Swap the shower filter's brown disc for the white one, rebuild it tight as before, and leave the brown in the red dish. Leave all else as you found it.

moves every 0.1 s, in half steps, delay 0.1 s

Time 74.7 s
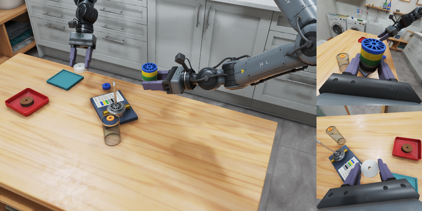C538 R424666517491571430401499512050e420572628 L490652476408525530531500595051e593584415

R565448439501476498500
R565452439500476500500e474498454
R569460437498476499500e473502443
R573470435500476500500
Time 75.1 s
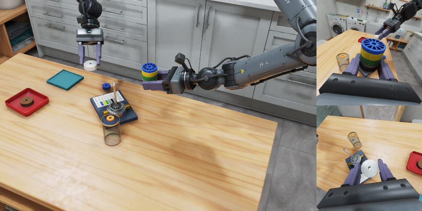C538 R439655504505571429400500493050e416572621 L490652476408525530531500595051e593584415

R574480433500474500500
R574490433500474500500
R566498441500478500500
R553504452500482500500
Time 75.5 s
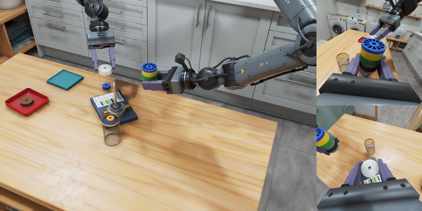C538 R455651490518571432403500474050e411575604 L490652476408525530531500595051e593584415

R534514468498486499500
R516522485
R507516498500498500500
hold
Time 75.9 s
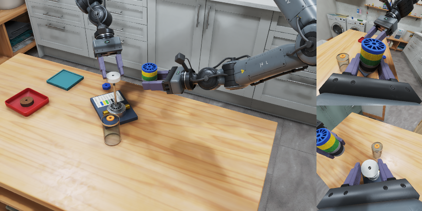C538 R461655484524570433406500467050e411580594 L490652476408526530531500595051e593584415

hold
R498502499
R498506499
R500510500e499498494
R500512500
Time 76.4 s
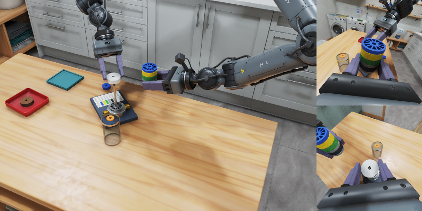C538 R461655484524571433406500466050e411580593 L490652476408526530531500595051e593584415

R498510499
R500508500
hold
R500502500
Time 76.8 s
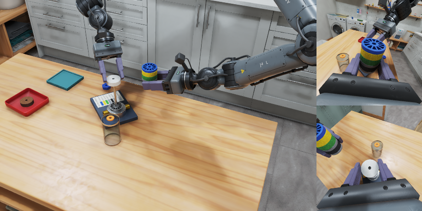C538 R461658484524571433406500467050e411580593 L490652476408526530531500595051e593584415

hold
hold
R500520500
R500544500
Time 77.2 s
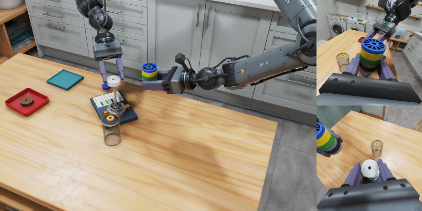C538 R461658484524570433406500467050e411581593 L490652476408525530531500595051e593584415

R500558500
R500564500
R500566500
R500564500
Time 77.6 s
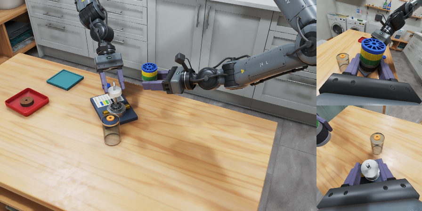C538 R461672484524571433406500466050e414587591 L490652476408526530531500595051e593584415

R500554500
R500542500
R499528502
R500520500
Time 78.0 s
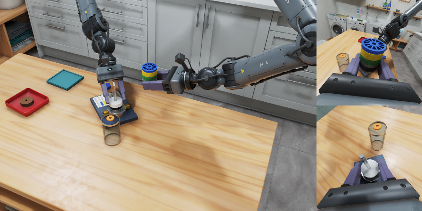C538 R461682484524570433406500466050e417593589 L490652476408526530531500595051e593584415

hold
R500502500
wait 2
R500500500500500500520
hold
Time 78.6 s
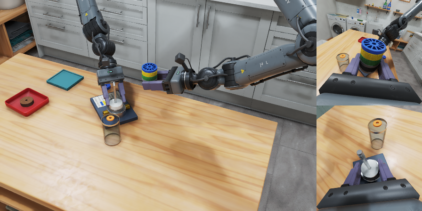C538 R461684484524570433406500467050e418594588 L490652476408526530531500595051e593584415

hold
hold
hold
hold
R497492510 L489500504
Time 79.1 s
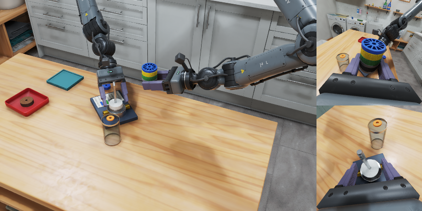C538 R461684484524570433406500467070e418594588 L490652476408526530531500595051e593584415

R489478529 L470500510
R482466549503500500500 L450498518
R478458561504498501500 L436498523
R480466565508490503500 L431500523e444534501
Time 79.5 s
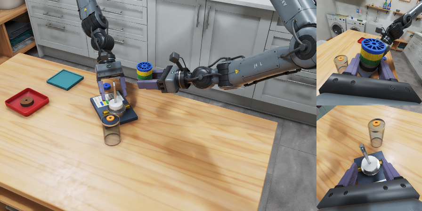C538 R459680490523571434406500467070e416590594 L484652478408525530531500595051e589587416

R481484563515482506500 L428500524
R484500555521476508500e482458501 L426498523
R488510546522474511500e483466480 L431498523
R490516540523474512500 L443500520
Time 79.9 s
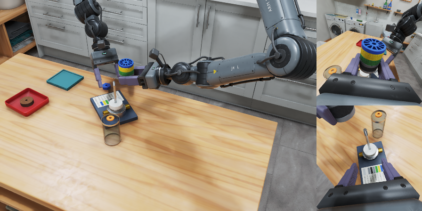C538 R455676503527578444410500456070e412580601 L468652483408525530531500595051e577595417

R489518539522474514500 L458502514
R489516539522474514500 L475508507
R489516539521474515500 L489514504
R487516538520474517500 L499518502
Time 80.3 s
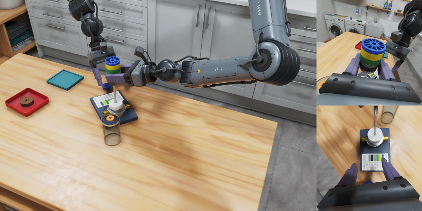C538 R453679512528589464421500439070e409575596 L458653487408525530531500595051e569600419

R487518538520474517500 L502516501
R486516537519474519500 L500516500
R486516537517474520500 L500514500
R486514537516474519500 L500510500
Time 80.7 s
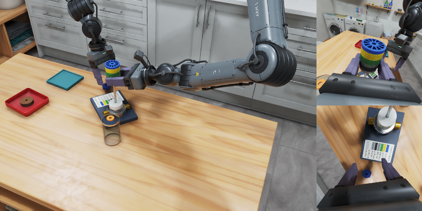C538 R450683520521596482435500424070e408573589 L458657487408525530531500595051e568601420

R484514538515476521500
R483512537513476522500
R485512534513476522500
R488510523510480517500
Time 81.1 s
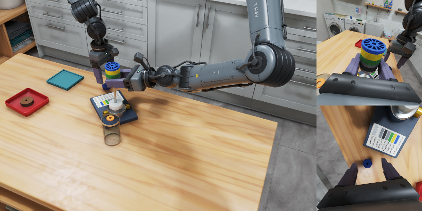C538 R446686529507600495450499413070e408572582 L458658487408525530531500595051e568602420

hold
R498500503
hold
hold
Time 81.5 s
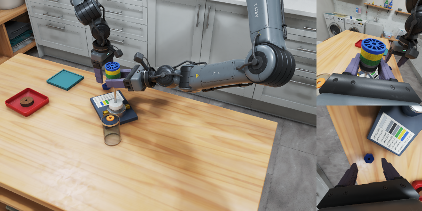C538 R444687532500600500458500409070e408572579 L458658487408525530531500595051e568602420

L500518500
L500538500
L502550501
L500552500
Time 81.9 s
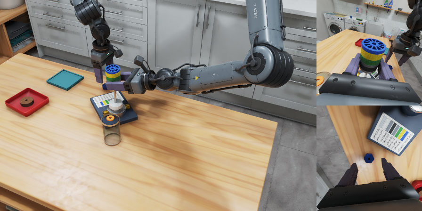C538 R444687532500600500458500409070e408572579 L458662487408525530531500595051e567604422

L500554500
L500550500
L500544500
L500536500
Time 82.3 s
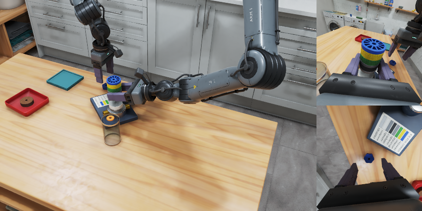C538 R444687532500600500458500409070e408572579 L458674487408525530531500595051e565609426

L500528500
L500520500
hold
hold
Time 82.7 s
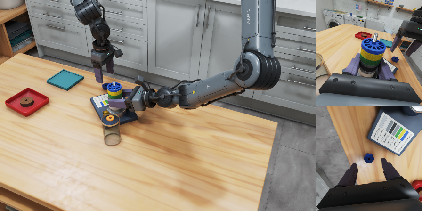C538 R444687532500600500458500409070e408572579 L458680487408525530531500595051e564612430

hold
L500502500498500499534
hold
hold
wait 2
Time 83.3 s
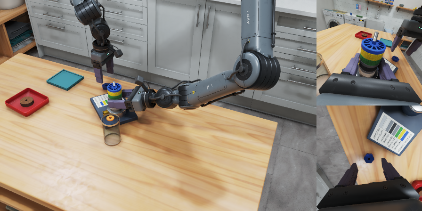C538 R444687532500600500458500409070e408572579 L458681487408526530531500595062e564612430

hold
hold
hold
L512498497
L533496489
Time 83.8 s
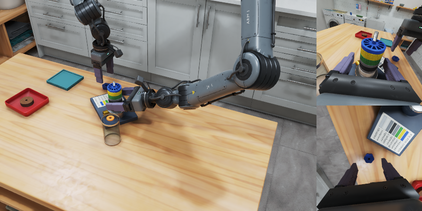C538 R444687532500600500458500409070e408572579 L458681487408526530531500595085e564612430

L554496480e531480481
L566496474
L561498465502494501500
L549506454502484501500
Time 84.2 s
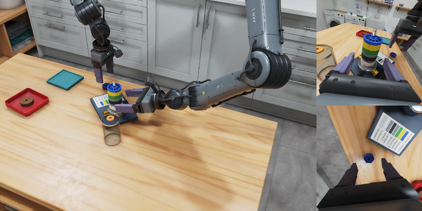C538 R444687532500600500458500409070e408572579 L468680483408526530531501595085e571608426

L534512443500476500500
L519516434500470500500
L510520433500468500500
L509520434500466500500
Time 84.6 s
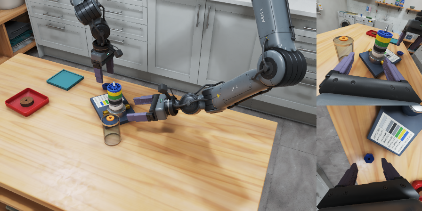C538 R444687532500600500458500409070e408572579 L476682471405526515515500599085e579607427

L509518437500468500500
L509516447500472500500
L506512462500482500500
L503506482500492500500
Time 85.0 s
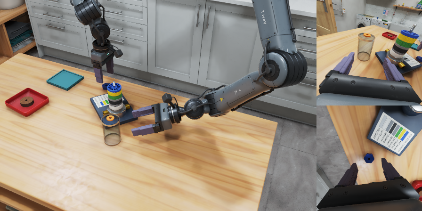C538 R444687532500600500458500409070e408572579 L478686458404526493492500600085e582611432

hold
hold
hold
hold
R502522501500500500495 L478502499
